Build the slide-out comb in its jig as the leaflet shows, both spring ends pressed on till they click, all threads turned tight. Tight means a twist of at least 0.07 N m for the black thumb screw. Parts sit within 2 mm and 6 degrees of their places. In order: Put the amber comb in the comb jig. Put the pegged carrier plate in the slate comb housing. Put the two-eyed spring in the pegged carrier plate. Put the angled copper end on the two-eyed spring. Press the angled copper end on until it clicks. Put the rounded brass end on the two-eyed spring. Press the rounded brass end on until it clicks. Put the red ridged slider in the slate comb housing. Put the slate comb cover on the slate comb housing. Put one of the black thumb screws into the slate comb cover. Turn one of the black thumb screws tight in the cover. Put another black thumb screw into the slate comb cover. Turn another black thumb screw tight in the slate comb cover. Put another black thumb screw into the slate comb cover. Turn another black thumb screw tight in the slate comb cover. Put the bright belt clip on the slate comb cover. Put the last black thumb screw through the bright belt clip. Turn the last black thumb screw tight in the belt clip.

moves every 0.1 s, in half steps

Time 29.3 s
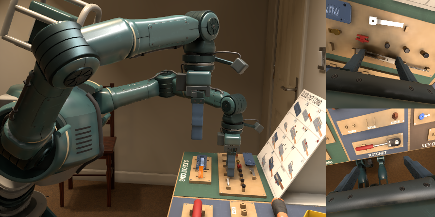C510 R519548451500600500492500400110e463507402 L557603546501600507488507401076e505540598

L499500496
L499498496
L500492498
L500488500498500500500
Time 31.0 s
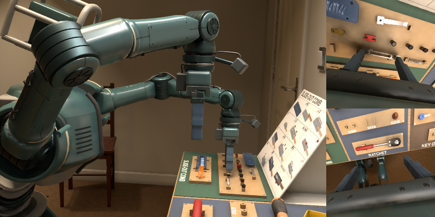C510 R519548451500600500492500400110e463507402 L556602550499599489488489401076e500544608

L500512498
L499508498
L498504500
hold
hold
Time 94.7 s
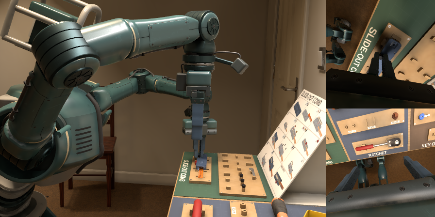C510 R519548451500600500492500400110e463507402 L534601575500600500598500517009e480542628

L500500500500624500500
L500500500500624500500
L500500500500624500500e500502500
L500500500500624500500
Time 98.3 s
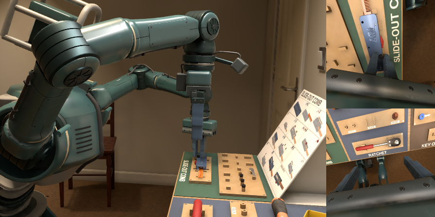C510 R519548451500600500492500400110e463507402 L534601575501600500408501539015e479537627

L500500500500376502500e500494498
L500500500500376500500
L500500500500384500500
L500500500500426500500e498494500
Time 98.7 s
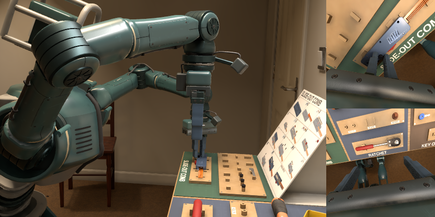C510 R519548451500600500492500400110e463507402 L534601575500600500409500458015e479537627

L500500500500472500500
hold
L500500500500500500500
L500500500500508500485
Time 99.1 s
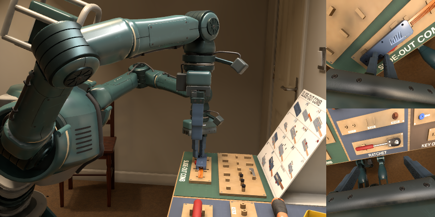C510 R519548451500600500492500400110e463507402 L534600575500600500412500453014e479536626

L500500500500550500500
L500500500500596500500
L500500500500618500500e500506502
L500500500500622500500
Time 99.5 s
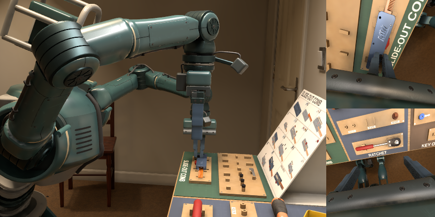C510 R519548451500600500492500400110e463507402 L534601575500600500402500518009e479537627

L500500500500624500500e500504502
L500500500500624500500
L500500500500624500500
L500500500500624500500e500504502
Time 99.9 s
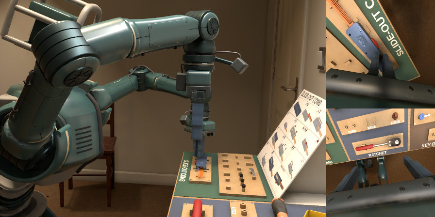C510 R519548451500600500492500400110e463507402 L534601575500600500443500582009e479539627

L500500500500624500500
L502500500500624500500
L502500500500624500500e502504499
L502500500500624500500
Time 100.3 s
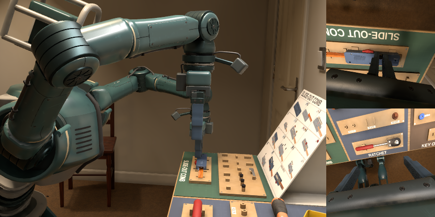C510 R519548451500600500492500400110e463507402 L534601575500600500539500592009e480540627

L500500500500624500500
L500500500500624500500e500504502
L500500500500622500500
L500500500500624500500
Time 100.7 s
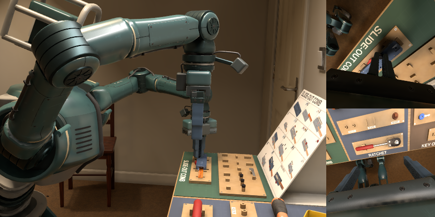C510 R519548451500600500492500400110e463507402 L534601575500600500596500529009e480541628

L500500500500624500500e497504503
L500500500500624500500
L500500500500624500500
L500500500500624500500e500502500
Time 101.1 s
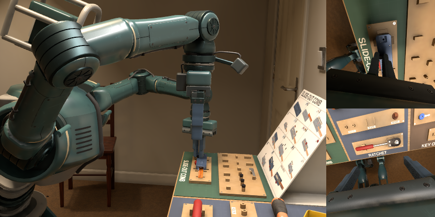C510 R519548451500600500492500400110e463507402 L534601575500600500582500443009e480542628

L500500500500624500500
L500500500500624500500
L500500500500624500500e500504502
L500500500500624500500
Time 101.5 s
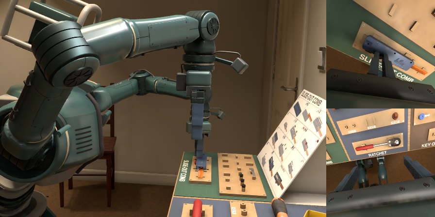C510 R519548451500600500492500400110e463507402 L534601575500600500507500400009e480543628

L500500500500624500500
L500500500500616500500e500502500
L500500500500574500500
L500500500500528500500
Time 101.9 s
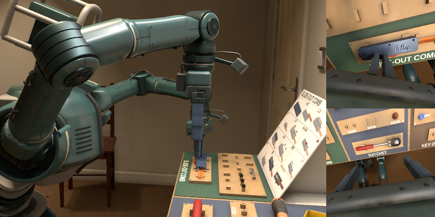C510 R519548451500600500492500400110e463507402 L534601575500600500445500417009e480544628

hold
hold
L500500500500454500510
L500500500500408500506
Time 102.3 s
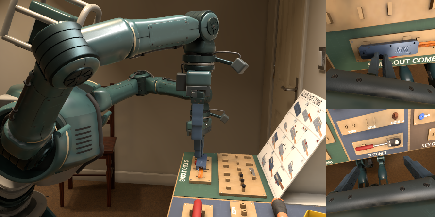C510 R519548451500600500492500400110e463507402 L534601575500600500463500407015e480544628

L500500500500388500500e498496501
L500500500500386500500
L500500500500384500500e498492500
L500500500500384500500
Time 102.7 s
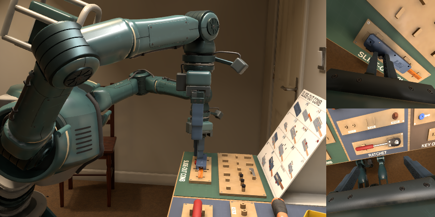C510 R519548451500600500492500400110e463507402 L534601575500600500543500410015e480543628

L500500500500384500500
L500500500500386500500e500492498
L500500500500386500500
L500500500500384500500
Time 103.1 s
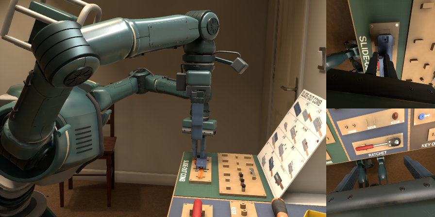C510 R519548451500600500492500400110e463507402 L534601575501600500596499471015e480542628

L500500500500384500500
L500500500500386500500e500492498
L500500500500386500500
L500500500500386500500
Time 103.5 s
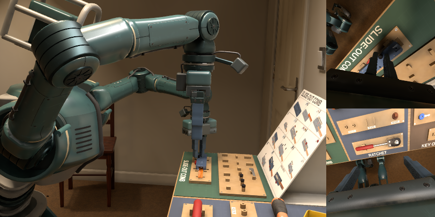C510 R519548451500600500492500400110e463507402 L534601575501600500586499550015e480541628

L500500500500386500500e500496498
L500500500500384500500
L500500500498384500500e499490498
L500500500498386500500
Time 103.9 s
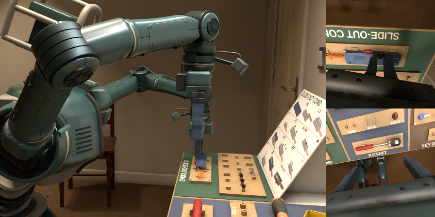C510 R519548451500600500492500400110e463507402 L534601575501600500521500598015e479540628

L500500500500386500500
L500500500500384502500
L500500500500386502500e500492498
L500500500500386500500
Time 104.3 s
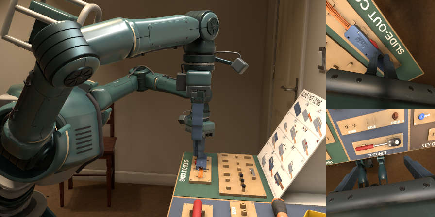C510 R519548451500600500492500400110e463507402 L534601575500600500443500582015e479539627

L500500500500386500500
L500500500500392500500e498494500
L500500500500430500500
L500500498500472500500
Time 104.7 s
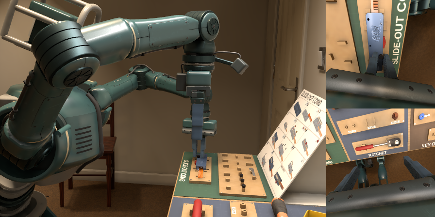C510 R519548451500600500492500400110e463507402 L534601575500600500406500533015e479538627

hold
L500500500
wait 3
L498498501
hold
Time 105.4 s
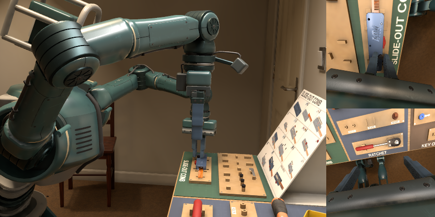C510 R519548451500600500492500400110e463507402 L534601575500600500406500533015e479538627

L500500500
hold
hold
L500500500500550500485
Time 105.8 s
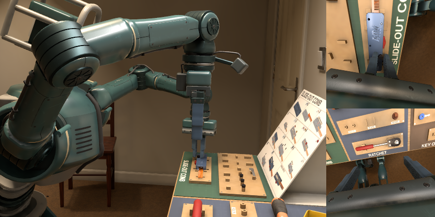C510 R519548451500600500492500400110e463507402 L534601575500600500407500536015e479538627

L500500500500600500500e500500500
L500500500500622500500
L500500500500624498500
L500500500500624500500
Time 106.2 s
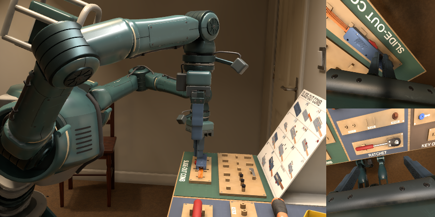C510 R519548451500600500492500400110e463507402 L534601575501600500467500594009e479539627

L500500500500624500500e500504502
L500500500500624500500
L500500500500624500500
L500500500500624500500e497504503
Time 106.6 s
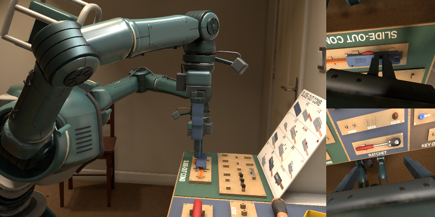C510 R519548451500600500492500400110e463507402 L534601575500600500552500585009e480540628

L500500500500624500500
L500500500500624500500
L500500500500624500500e500504502
L500500500500624500500
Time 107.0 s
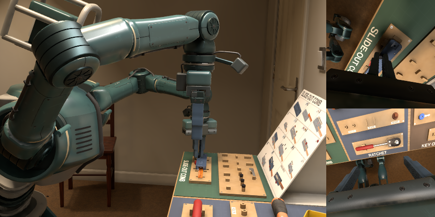C510 R519548451500600500492500400110e463507402 L534601575500600500597500524009e480541628

L500500500500624500500
L500500502500624500500e500504500
L500500500500624500500
L500500500500626500500
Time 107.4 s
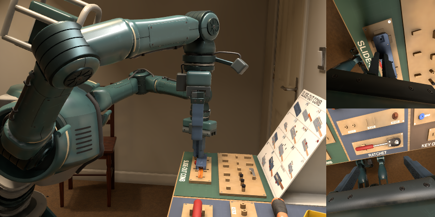C510 R519548451500600500492500400110e463507402 L534601575500600500573500431009e480542628

L498500500500626500500e500502500
L500500500500626500500
L500500500500626500500
L500500502500624500500e500506502
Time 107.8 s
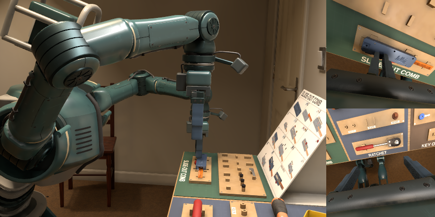C510 R519548451500600500492500400110e463507402 L534601575500600500492500400010e480543628

L500500502500616500500
L500500500500576500500
hold
hold
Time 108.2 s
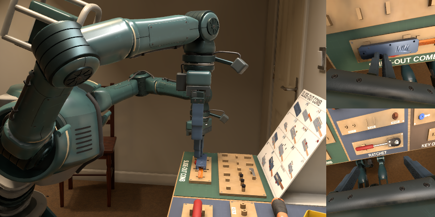C510 R519548451500600500492500400110e463507402 L534601575500600500450500413009e480544628

hold
L500500500500502500510
L500500500500502500509
hold
